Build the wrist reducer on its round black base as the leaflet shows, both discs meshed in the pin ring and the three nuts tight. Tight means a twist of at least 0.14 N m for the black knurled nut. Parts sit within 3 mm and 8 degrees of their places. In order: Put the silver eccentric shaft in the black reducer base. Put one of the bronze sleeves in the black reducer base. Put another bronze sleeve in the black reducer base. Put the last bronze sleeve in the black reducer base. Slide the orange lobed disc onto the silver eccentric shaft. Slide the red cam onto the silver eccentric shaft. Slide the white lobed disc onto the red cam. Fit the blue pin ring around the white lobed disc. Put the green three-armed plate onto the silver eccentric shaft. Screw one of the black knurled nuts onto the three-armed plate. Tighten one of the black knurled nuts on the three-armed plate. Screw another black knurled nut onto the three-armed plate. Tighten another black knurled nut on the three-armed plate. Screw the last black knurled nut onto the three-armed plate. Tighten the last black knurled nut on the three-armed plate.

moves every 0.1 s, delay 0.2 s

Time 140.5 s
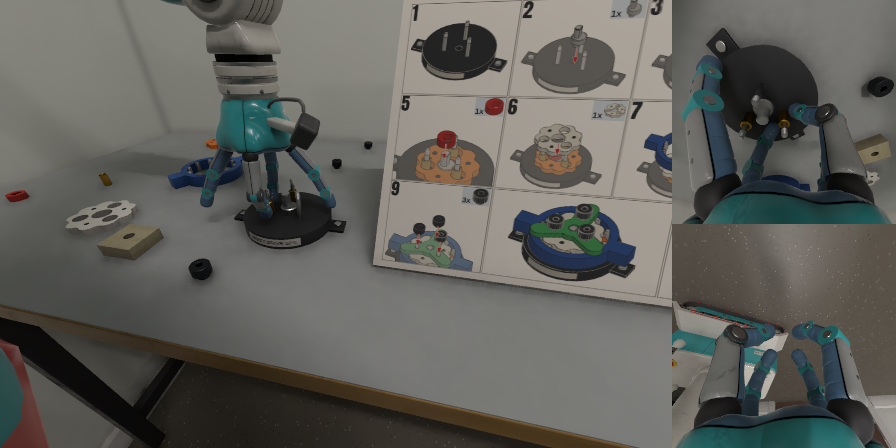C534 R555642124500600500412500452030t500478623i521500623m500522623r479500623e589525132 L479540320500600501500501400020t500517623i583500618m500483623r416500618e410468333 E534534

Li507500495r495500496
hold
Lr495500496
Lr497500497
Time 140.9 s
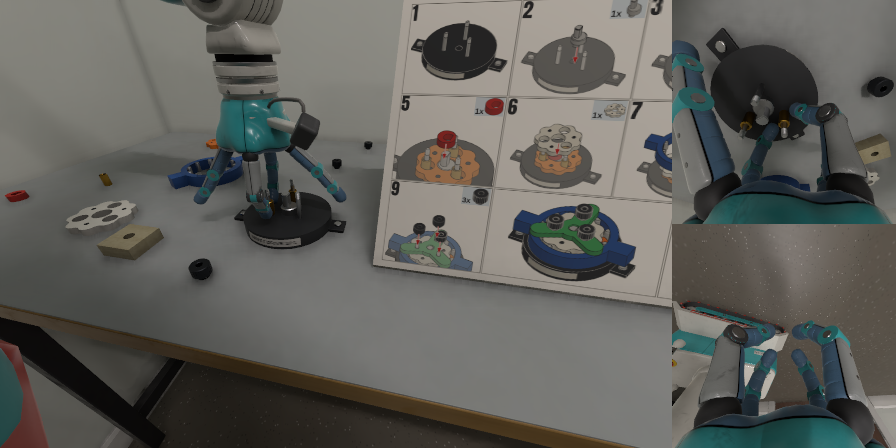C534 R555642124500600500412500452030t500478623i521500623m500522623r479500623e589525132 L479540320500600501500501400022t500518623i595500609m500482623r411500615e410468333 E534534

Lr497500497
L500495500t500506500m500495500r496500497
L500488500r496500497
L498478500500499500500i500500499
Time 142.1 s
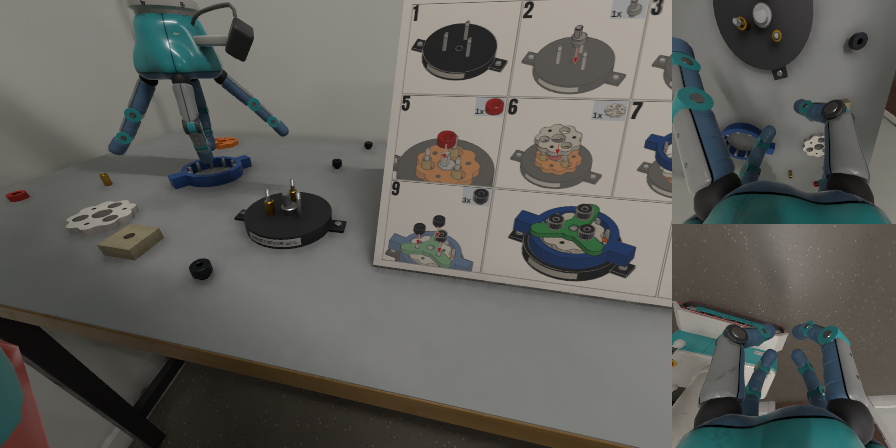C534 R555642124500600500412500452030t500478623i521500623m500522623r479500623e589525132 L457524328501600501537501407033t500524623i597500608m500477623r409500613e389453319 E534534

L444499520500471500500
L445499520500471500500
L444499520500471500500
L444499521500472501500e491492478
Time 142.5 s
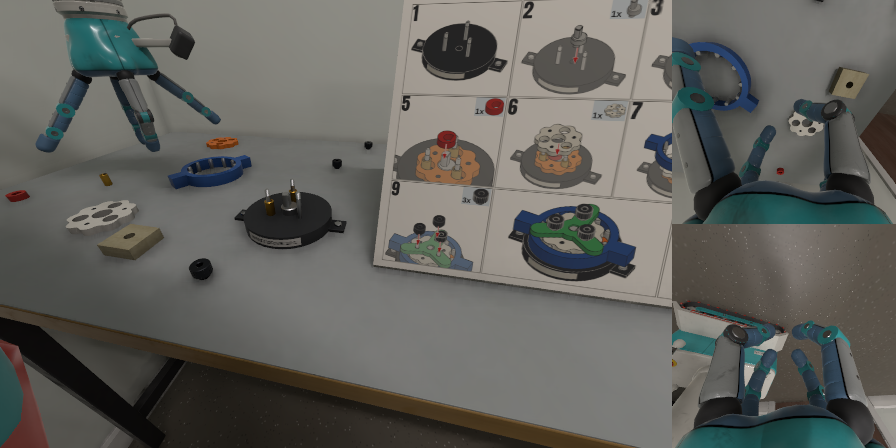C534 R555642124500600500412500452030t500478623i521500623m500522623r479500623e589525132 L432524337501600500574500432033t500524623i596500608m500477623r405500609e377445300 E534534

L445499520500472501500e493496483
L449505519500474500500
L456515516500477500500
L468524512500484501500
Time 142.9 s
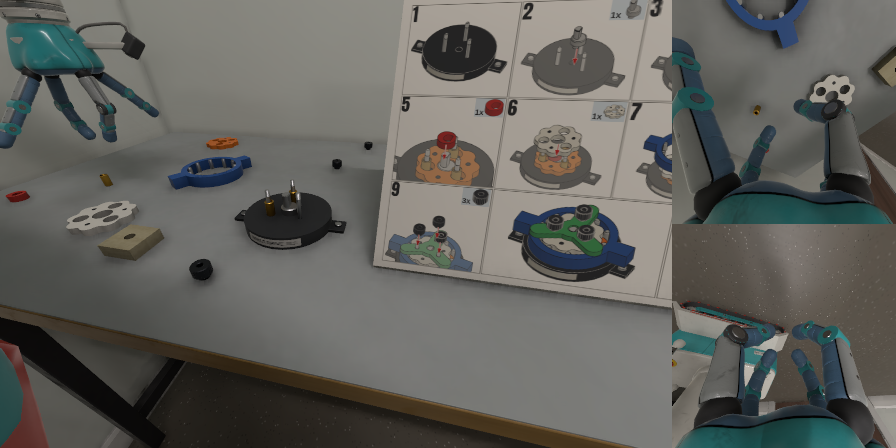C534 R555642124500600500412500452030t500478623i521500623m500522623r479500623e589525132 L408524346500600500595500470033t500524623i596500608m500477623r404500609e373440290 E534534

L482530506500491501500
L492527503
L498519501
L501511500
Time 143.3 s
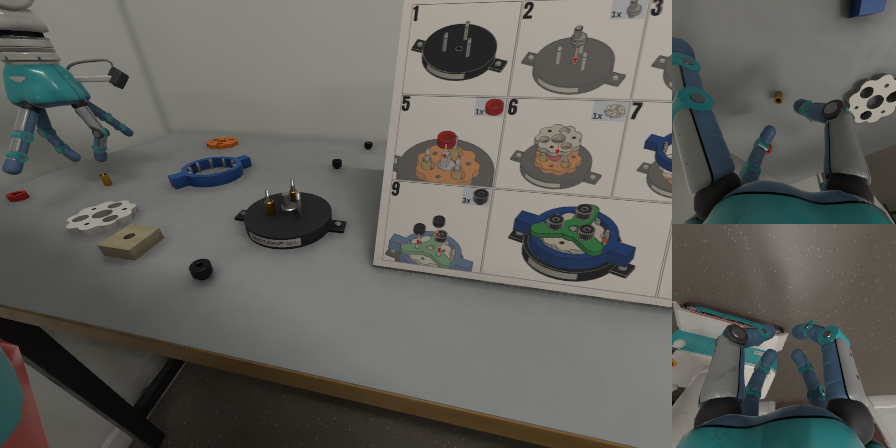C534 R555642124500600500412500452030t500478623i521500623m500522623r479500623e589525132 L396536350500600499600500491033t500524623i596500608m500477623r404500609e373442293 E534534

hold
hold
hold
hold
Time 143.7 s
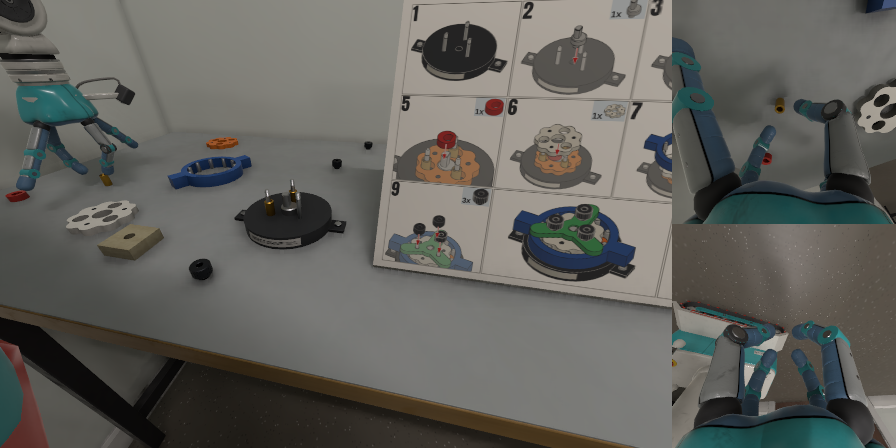C534 R555642124500600500412500452030t500478623i521500623m500522623r479500623e589525132 L396540350500600500600500490033t500524623i596500608m500477623r404500609e374444296 E534534

L500499500
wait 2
L501503504
L501506507
L501509505
L500509502
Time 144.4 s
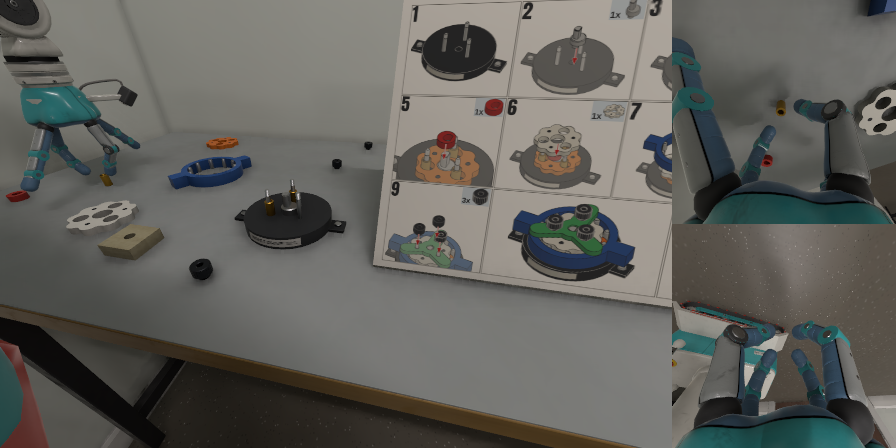C534 R555642124500600500412500452030t500478623i521500623m500522623r479500623e589525132 L396541352500600500600500490033t500524623i596500608m500477623r404500609e374444296 E534534

L500505500
L500501500
hold
hold
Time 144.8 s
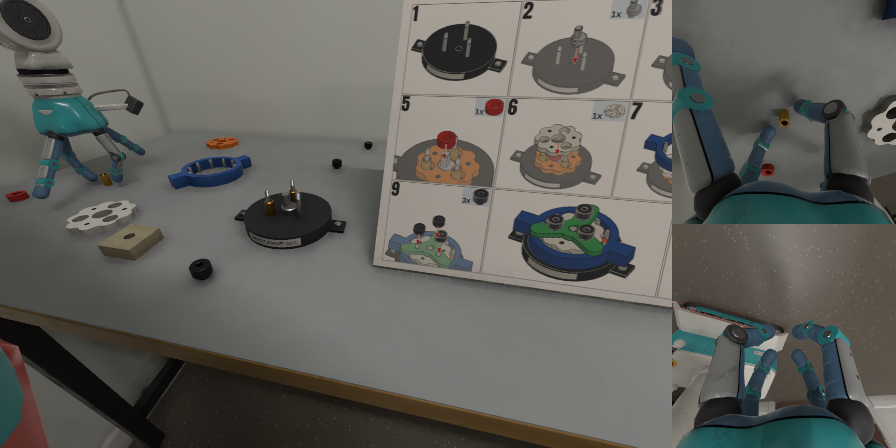C534 R555642124500600500412500452030t500478623i521500623m500522623r479500623e589525132 L396545352500600500600500490033t500524623i596500608m500477623r404500609e375446299 E534534

Lt500495500m500505500
Lm500506500
Lt500495500m500506500
Lt500495500m500506500
Lt500495500m500506500
Lt500495500m500506500
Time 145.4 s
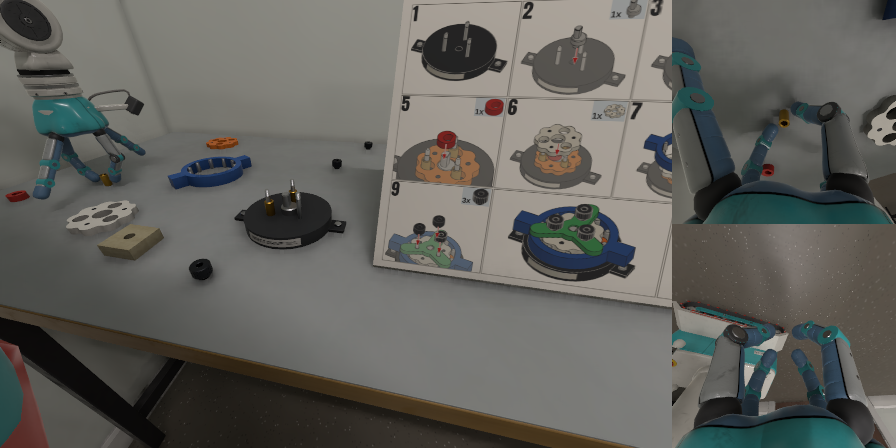C534 R555642124500600500412500452030t500478623i521500623m500522623r479500623e589525132 L396545352500600500600500490023t500519623i596500608m500482624r404500609e375446299 E534534

Lt500495500m500507500
Lt500495500m500507499
Lt500494500m500507499
Lt500496498i499500501m500506497
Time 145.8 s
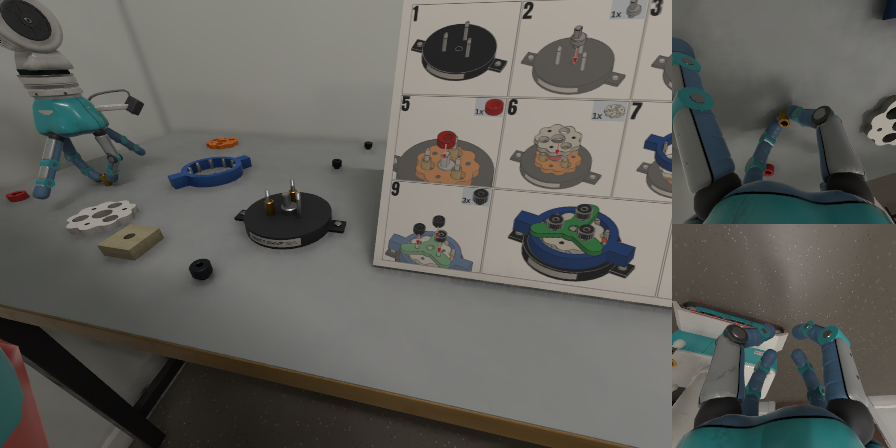C534 R555642124500600500412500452030t500478623i521500623m500522623r479500623e589525132 L396545352500600500600500490011t500513623i596500608m500488624r404500609e375446299 E534534

Lt500492495i496500504m500513492r502500501
Lt500489492i495500504m500518488r505500504
Li495500504r507500505
Li495500504r505500504
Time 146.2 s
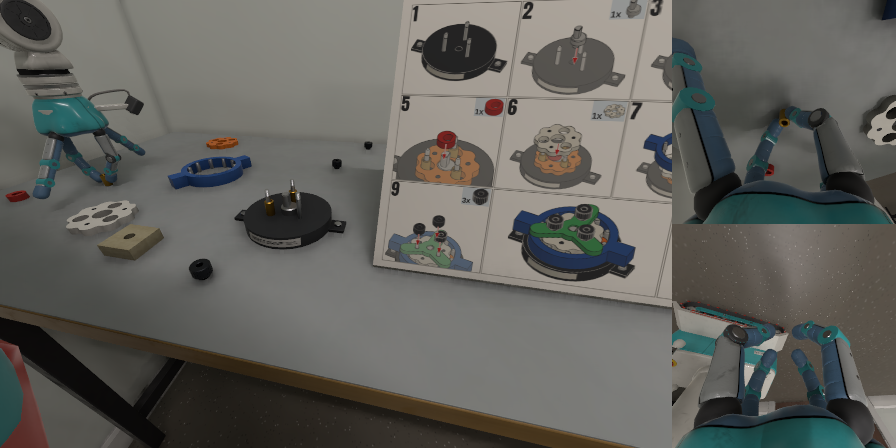C534 R555642124500600500412500452030t500478623i521500623m500522623r479500623e589525132 L396545352500600500600500490007t500511624i595500609m500490624r405500610e375446299 E534534

Li495500504m500516490r503500502
Li494500504
Li494500504r501500501
L500498500i495500503r503500502
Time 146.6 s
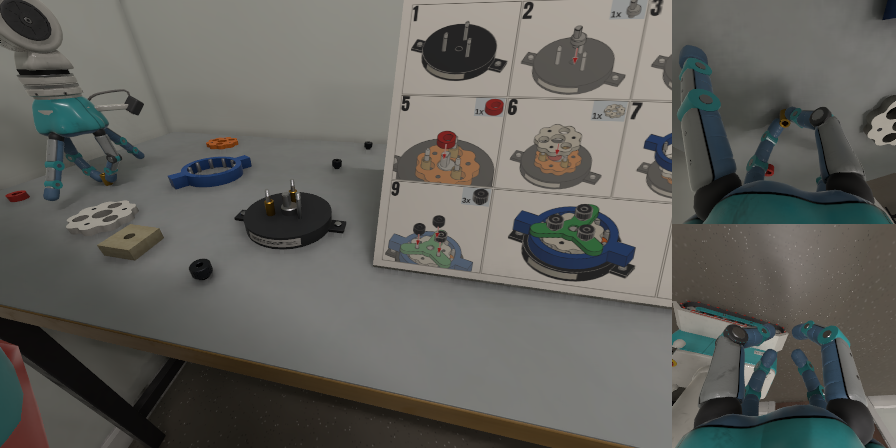C534 R555642124500600500412500452030t500478623i521500623m500522623r479500623e589525132 L396545352500600500600500490006t500511623i589500614m500492623r414500617e375446299 E534534

L500491500i494500503
L500483500r501500501
L502472499500499500500i495500502
L506464497i495500502
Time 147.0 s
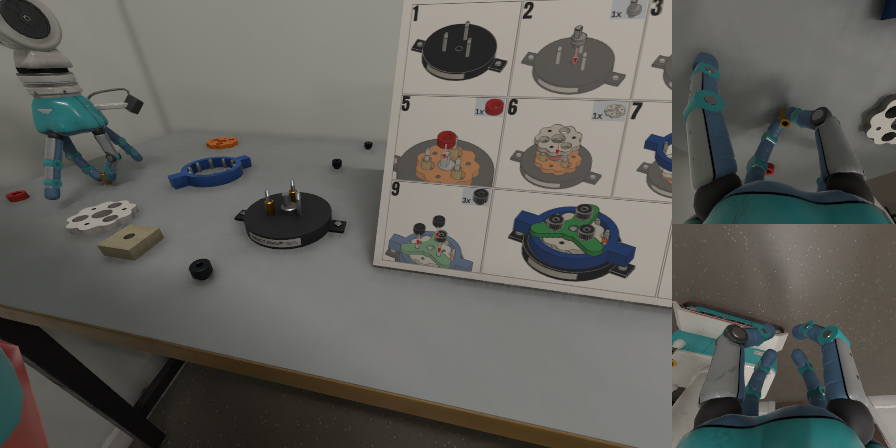C534 R555642124500600500412500452030t500478623i521500623m500522623r479500623e589525132 L396543352500600500600500490006t500511623i582500619m500492623r416500618e375446298 E534534

L518463493500497500500
L532468488500494500500
L544480483500492500500
L553492480499490500500
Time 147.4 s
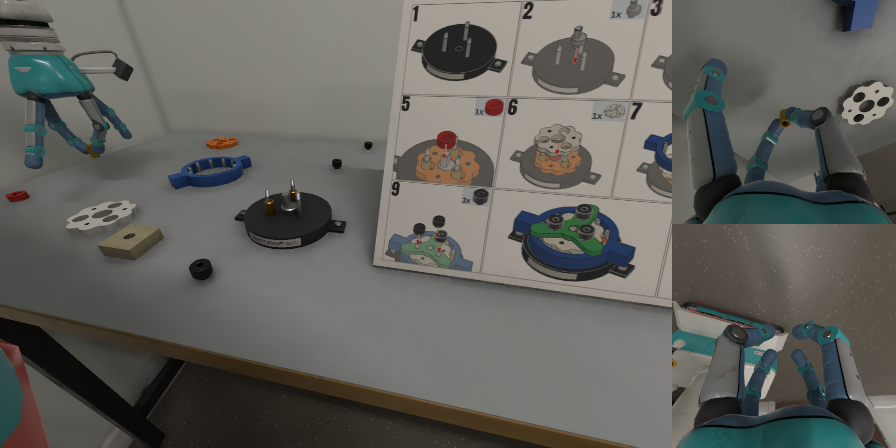C534 R555642124500600500412500452030t500478623i521500623m500522623r479500623e589525132 L400530351500600500600500493006t500511623i576500621m500491623r416500618e374441293 E534534

L557498479499489499500
L557499479500489499500
L556499479500490500500
L557499479500490500500
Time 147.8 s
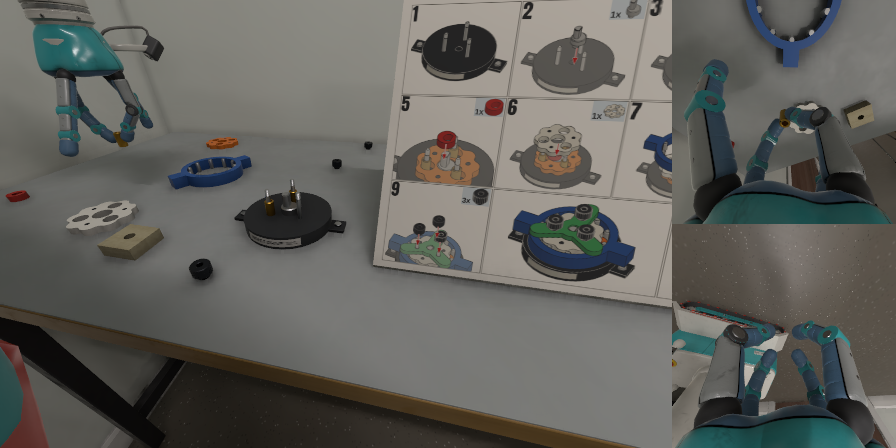C534 R555642124500600500412500452030t500478623i521500623m500522623r479500623e589525132 L422525343500600500600500507006t500511623i576500621m500491623r417500619e375442295 E534534

L557500479499489499500
L556500479499489499500e528519539
L556499479500489500500
L556498479500489500500
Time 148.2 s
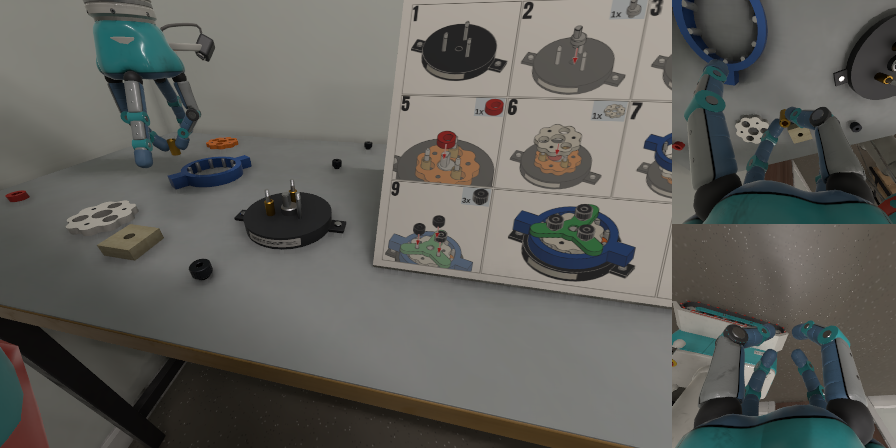C534 R555642124500600500412500452030t500478623i521500623m500522623r479500623e589525132 L447525333501600500597499523006t500511623i576500621m500491623r417500619e381450309 E534534

L555499479500489499500
L553500480500490499500
L546502483500492500500e550512525
L535505487500493500500e539510517
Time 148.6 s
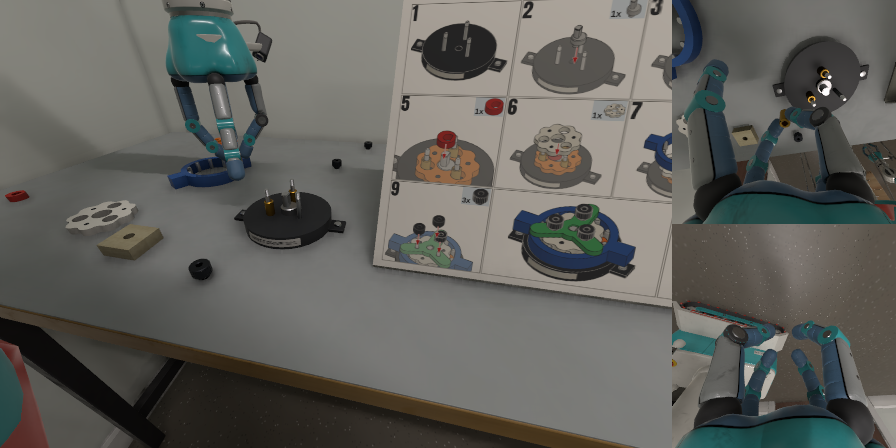C534 R555642124500600500412500452030t500478623i521500623m500522623r479500623e589525132 L472524324502600500593499538006t500511623i576500621m500491623r417500619e399458327 E534534

L521508491e525510509
L508511496500498499500
L502507499
hold
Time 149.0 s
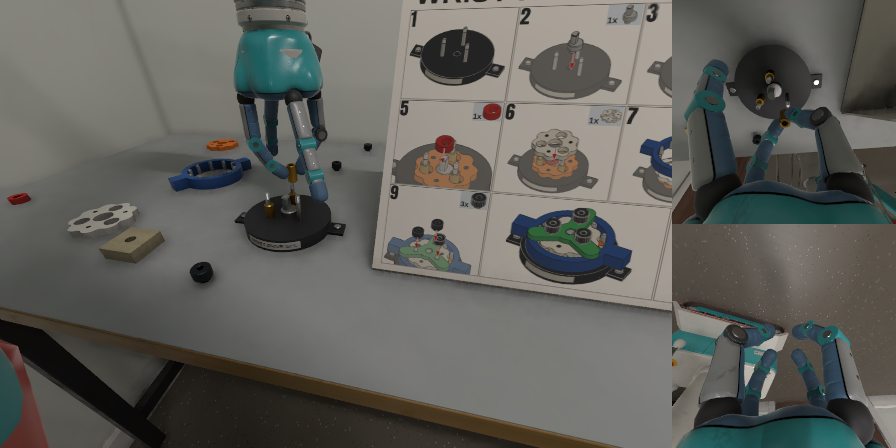C534 R555643124500600500412500452030t500478623i521500623m500522623r479500623e588526132 L488528318502600500588499547006t500511623i576500621m500491623r417500619e417464335 E534534

hold
hold
hold
Lt500488493m500515491r499500499
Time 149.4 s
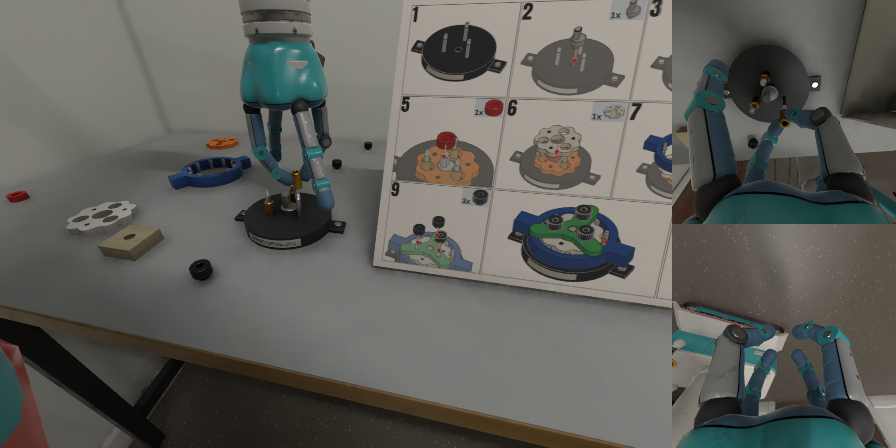C534 R555642124500600500412500452030t500478623i521500623m500522623r479500623e589525132 L489529318502600500588498548006t500511623i576500621m500491623r417500619e417465335 E534534

hold
hold
L500501499
L500504499
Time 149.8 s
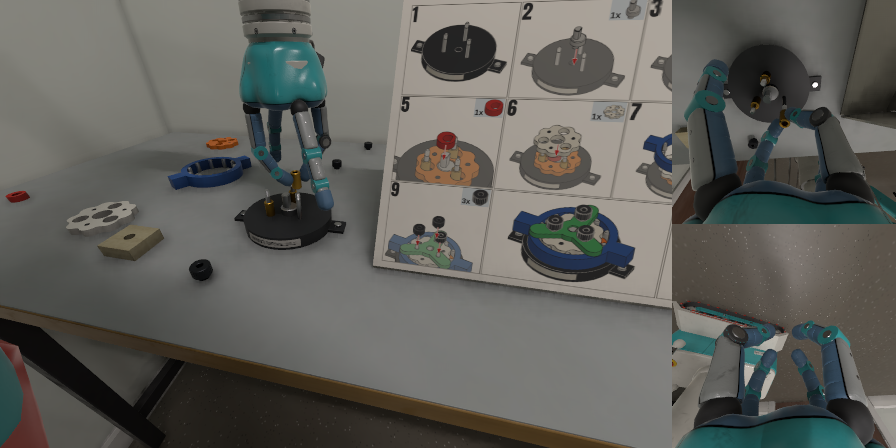C534 R555642124500600500412500452030t500478623i521500623m500522623r479500623e589525132 L488529318502600500588498548006t500511623i576500621m500491623r418500619e417465335 E534534

L500504499
L500503499
L500504499
L499505500
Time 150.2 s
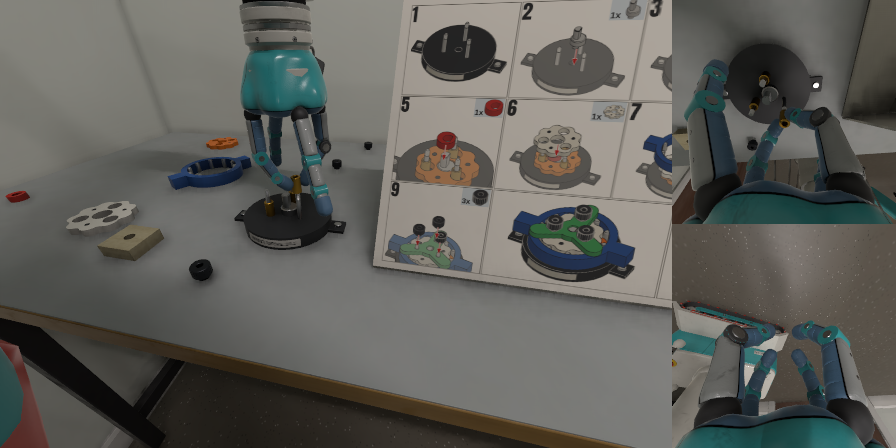C534 R555642124500600500412500452030t500478623i521500623m500522623r479500623e589525132 L488531318502600500588498548006t500511623i576500621m500491623r419500620e417466336 E534534

L499507500
L500510500
L500512500500500501500
L500511499
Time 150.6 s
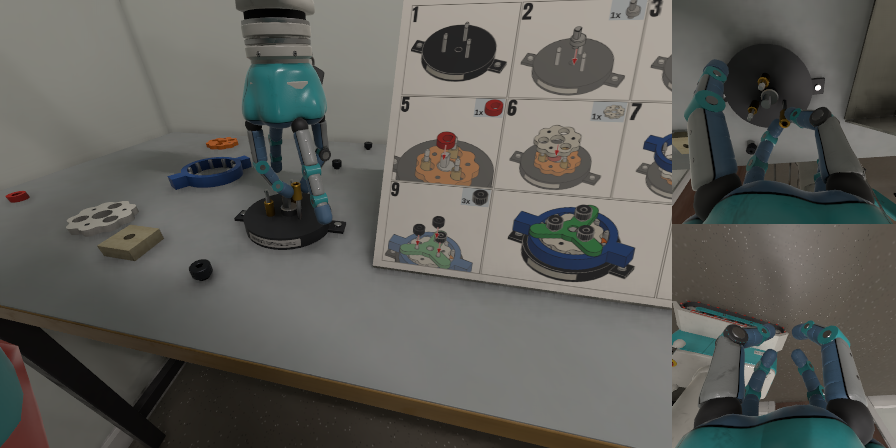C534 R555642124500600500412500452030t500478623i521500623m500522623r479500623e589525132 L488534318502600500588498548006t500511623i576500621m500491623r419500620e418467336 E534534

L499510499
L499508500
L499505500
hold
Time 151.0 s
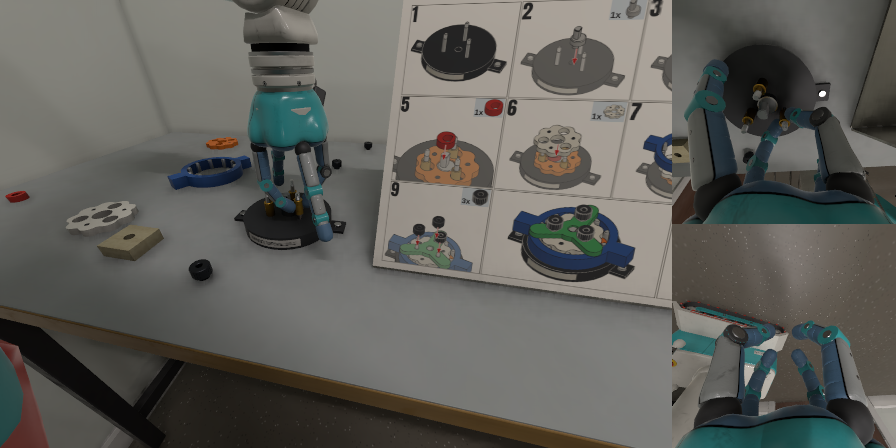C534 R555642124500600500412500452030t500478623i521500623m500522623r479500623e589525132 L488539318502600500588499548006t500511623i576500621m500491623r419500620e418471336 E534534

L500499499
hold
hold
Lt500491495m500512493r497500498
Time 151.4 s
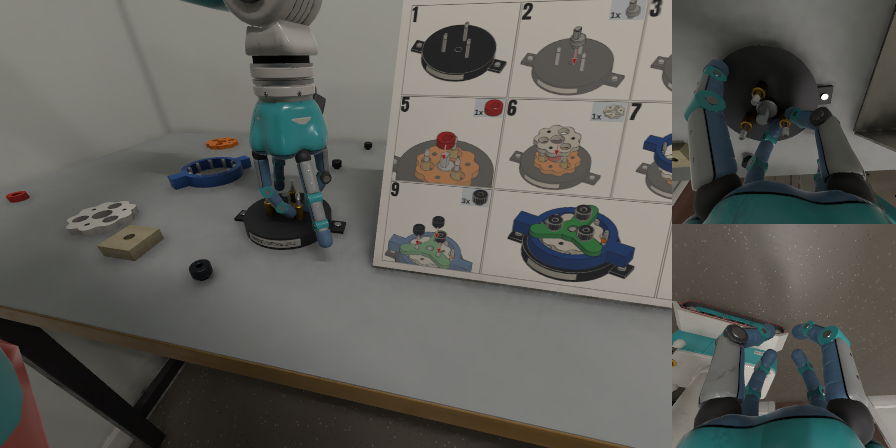C534 R555642124500600500412500452030t500478623i521500623m500522623r479500623e589525132 L488540318502600500588499548006t500511623i576500621m500491623r419500620e419471336 E534534

Lt500497499m500504498r499500499
Lt500501500m500499500r499500500
Lt500502500m500498500
Lt500503500m500497500
